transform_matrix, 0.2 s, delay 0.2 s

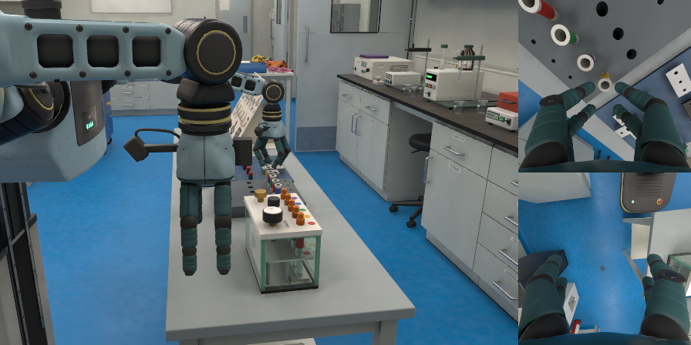R 349 -382 279, 0 0 -100, 0 100 0, 112, tips 19 -66 131, 19 66 131, -19 66 131, -19 -66 131. L 508 507 95, 0 0 -100, -82 57 0, 26, tips 19 21 131, 19 -21 131, -19 -21 131, -19 21 131. Base. Camera 375 -918 540, 6 95 -32, 100 -7 0
right matrix: -1.000 0.000 -0.001 0.349 0.000 1.000 0.001 -0.382 0.001 0.001 -1.000 0.279; gripper: 0.112; thumb: 0.019 -0.066 0.131; index: 0.019 0.066 0.131; middle: -0.019 0.066 0.131; ring: -0.019 -0.066 0.131
left matrix: -0.570 -0.822 -0.001 0.508 -0.822 0.570 -0.002 0.507 0.002 -0.001 -1.000 0.095; gripper: 0.026; thumb: 0.019 0.021 0.131; index: 0.019 -0.021 0.131; middle: -0.019 -0.021 0.131; ring: -0.019 0.021 0.131
base: 0.000 0.000 0.000

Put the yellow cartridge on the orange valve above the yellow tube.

left matrix: -0.570 -0.822 0.000 0.508 -0.822 0.570 -0.002 0.507 0.001 -0.002 -1.000 0.077; gripper: 0.025
